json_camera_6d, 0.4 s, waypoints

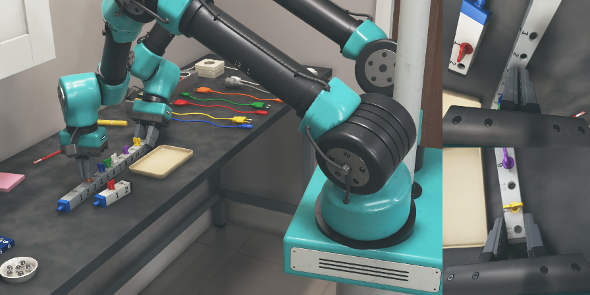R -203 -17 1778, -23 95 -21, -92 -13 38, 25. L -308 54 1554, 3 92 40, -97 -6 22, 3. Camera 714, -3 -92 -40
{"right": {"position": [-0.203, -0.017, 1.778], "rotation": [-0.329, -0.281, -0.901, -0.917, -0.132, 0.376], "gripper": 0.025}, "left": {"position": [-0.308, 0.054, 1.554], "rotation": [-0.228, 0.391, -0.892, -0.973, -0.064, 0.220], "gripper": 0.003}}

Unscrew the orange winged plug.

{"right": {"position": [-0.203, -0.015, 1.778], "rotation": [-0.329, -0.285, -0.900, -0.917, -0.131, 0.376], "gripper": 0.000}, "left": {"position": [-0.308, 0.054, 1.554], "rotation": [0.219, 0.381, -0.898, -0.975, 0.109, -0.192], "gripper": 0.028}}
